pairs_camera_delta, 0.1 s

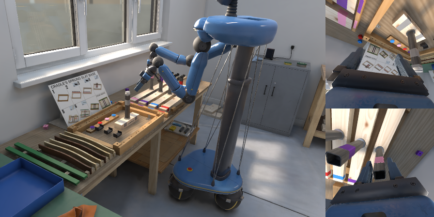R -89 -287 2112, -7 91 41, -99 -3 -10, 44. L -173 -149 1723, -63 69 34, -5 41 -91, 94. Base. Camera 790, 7 -91 -41

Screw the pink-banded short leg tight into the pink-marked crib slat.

R: position x=+1 y=+0 z=-1 rotation rx=+2.0 ry=-25.5 rz=-11.6 | L: position x=+0 y=+0 z=+0 | base forward=+0 left=+0 turn_left=+0.0
